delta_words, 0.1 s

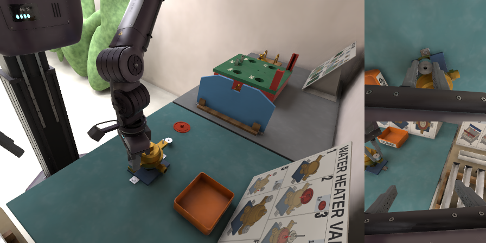R -327 355 253, 77 60 -20, -20 -5 -98, 110. L -87 462 396, 0 100 0, -52 0 85, 25. Base. Camera 548, 7 61 79, 99 -11 0

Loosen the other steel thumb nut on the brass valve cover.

R right 0 tipaway 0 L left 1 away 1 ccw 11 close 25 B500500500
